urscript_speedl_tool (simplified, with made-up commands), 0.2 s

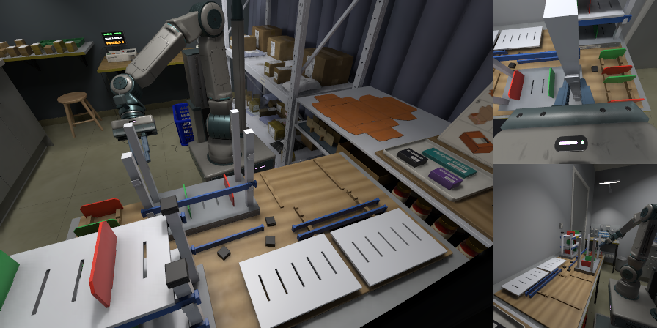R -306 393 513, 27 64 -72, -94 0 -35, 19. Base. Camera 1420, -1 63 78, 100 1 0

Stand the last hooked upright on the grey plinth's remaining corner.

speedl(in_tool([-0.020, 0.000, 0.017, 0.00, 0.00, 0.00]), a=5)
rq_move(254)
set_base([0.000, 0.000, 0.00])
